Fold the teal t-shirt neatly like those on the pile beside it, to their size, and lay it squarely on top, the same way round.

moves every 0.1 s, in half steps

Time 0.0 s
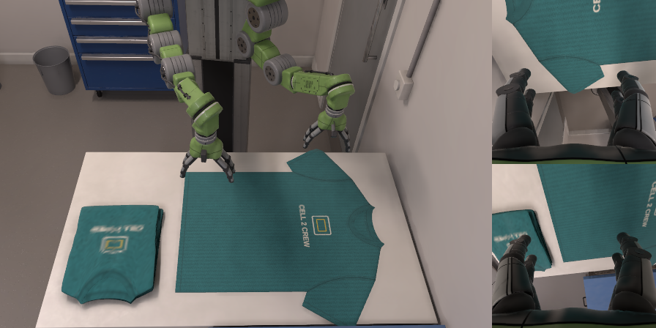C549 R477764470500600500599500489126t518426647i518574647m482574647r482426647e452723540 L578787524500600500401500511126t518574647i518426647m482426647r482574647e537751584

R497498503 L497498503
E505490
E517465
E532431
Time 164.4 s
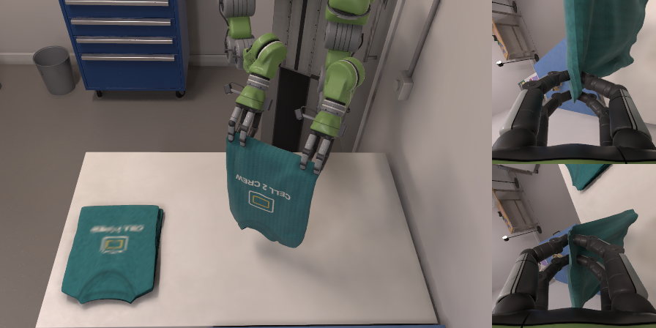C549 R500724465470575441535567566000t519490644i518505642m482508643r482490644e508722565 L547724441470575441535567566003t517510644i518491644m482492644r482509644e574741521

R498498505
hold
L500498504
hold
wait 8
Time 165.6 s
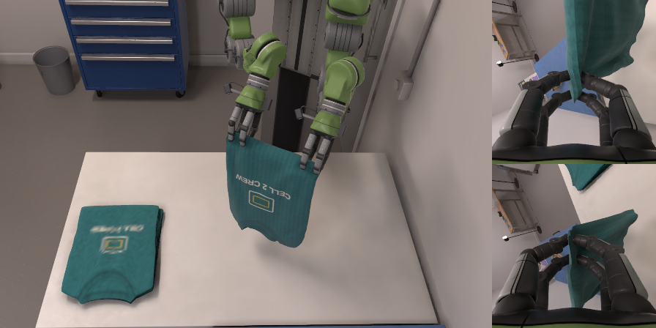C549 R500724465470575441535567566000t519490644i518505642m482508643r482490644e508722565 L547724441470575441535567566003t517510644i518491644m482492644r482509644e574741521

B501498501
B503492505
B506483510
B508475515
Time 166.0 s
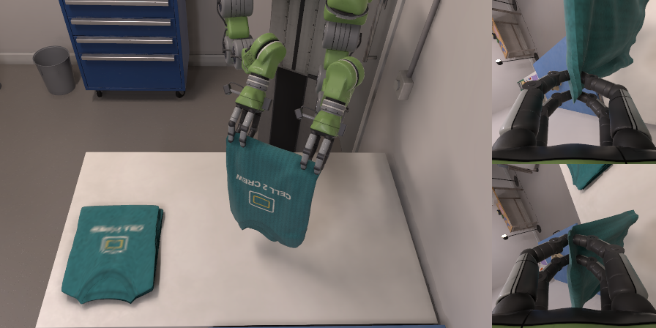C549 R499724465471575440533567567000t519490644i518505642m482508643r482490644e505722565 L547724442471575440533567567003t517510644i518491644m482492644r482509644e572741522

B511468519
B514461523
B517455528
B519449532
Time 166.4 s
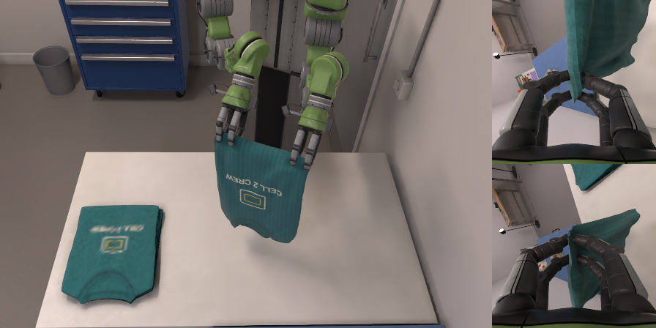C549 R491724465475575438528567569000t519490644i518505642m482508643r482490644e492722564 L540724445475575438528567569003t517510644i518491644m482492644r482509644e561741526

B521444534
B522440536
B524437539
B525434541
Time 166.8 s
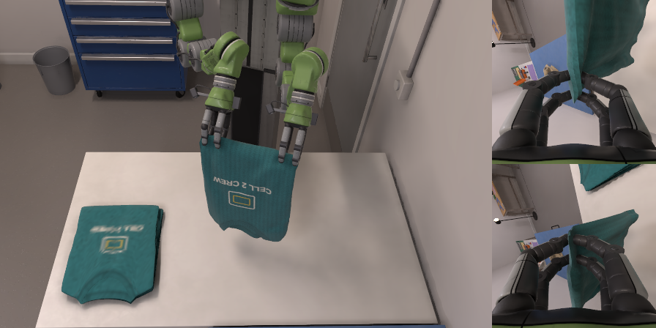C549 R481724462482575436520567572000t519490644i518505642m482508643r482490644e471722562 L532724448482575436520567572003t517510644i518491644m482492644r482509644e545741531

B526432542
B526432542
B526433541
B526433541
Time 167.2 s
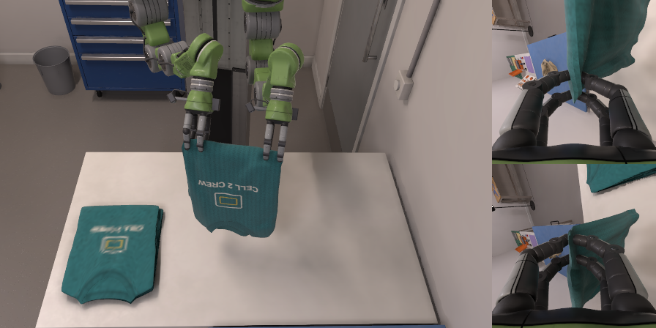C549 R469724458490575434512567574000t519490644i518505642m482508643r482490644e448722556 L522724450490575434512567574003t517510644i518491644m482492644r482509644e525741534

B524435540
B523439538
B522442535
B520447532
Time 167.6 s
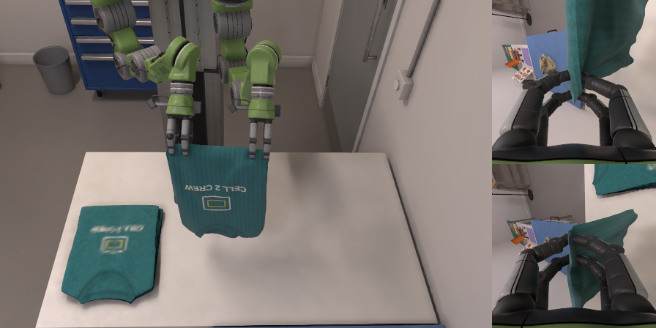C549 R459724453498575433504567574000t519490644i518505642m482508643r482490644e428722548 L513724452498575433503567574003t517510644i518491644m482492644r482509644e506741535

B517453529
B515459525
B512466521
B509473517
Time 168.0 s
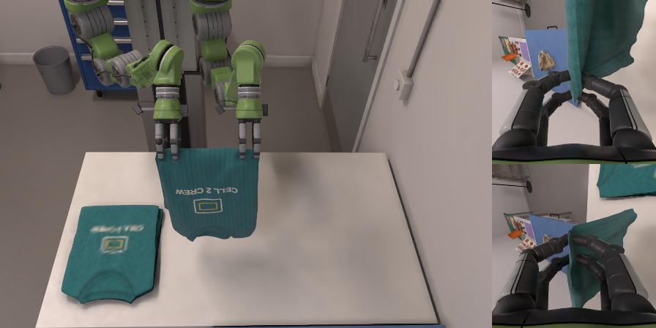C549 R453724450503575433498567575000t519490644i518505642m482508643r482490644e414722541 L507724452502575433498567575003t517510644i518492644m482493643r482509644e493741535

B507481512
B504488507
hold
hold
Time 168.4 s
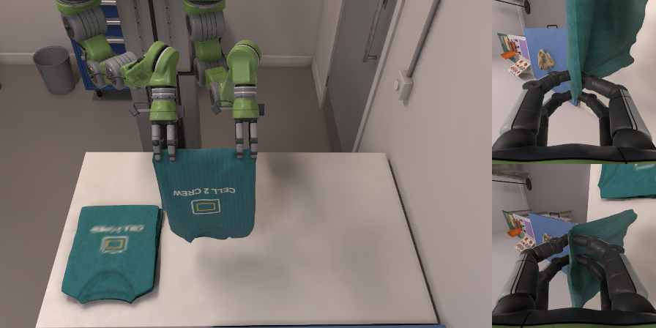C549 R452724449504575433497567575000t519490644i518505642m482508643r482490644e410722539 L505724452504575434497567575003t517510644i518492644m482493643r482509644e489741534

hold
hold
hold
hold
